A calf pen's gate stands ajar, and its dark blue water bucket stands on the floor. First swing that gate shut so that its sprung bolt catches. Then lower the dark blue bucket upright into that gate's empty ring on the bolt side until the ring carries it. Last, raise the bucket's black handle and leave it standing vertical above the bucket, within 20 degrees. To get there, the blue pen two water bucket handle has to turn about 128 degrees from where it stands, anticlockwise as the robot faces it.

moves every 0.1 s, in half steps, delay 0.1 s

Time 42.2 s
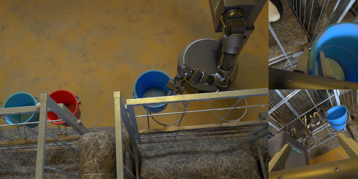C568 R555811561504542409405530510110e540827666 L531916391458563435416500554021e616926430

L593490453500494502500
L580492460
L559494470
L532496485
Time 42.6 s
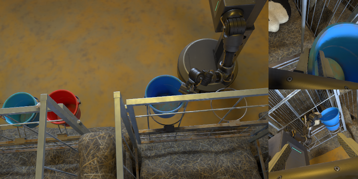C568 R555811561504542409405530510110e540827666 L546915383460563434415500552021e621932440

L508498497
R500500500
hold
hold
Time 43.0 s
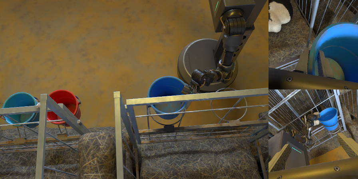C568 R555811561504542409405530510110e540827666 L549915382460563433414500551021e621933444

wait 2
L498498504
L498498504
L498498504
hold
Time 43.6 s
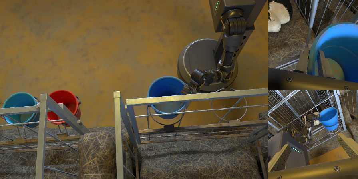C568 R555811561504542409405530510110e540827666 L548915382460563433414500551021e621933444

hold
L500516502
L500538502
L500560502
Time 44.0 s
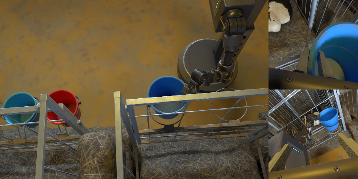C568 R555811561504542409405530510110e540827666 L548916382460563433414500551021e622933444

L498570504502500502500
L496578504
L495582506502500500500
L497588508
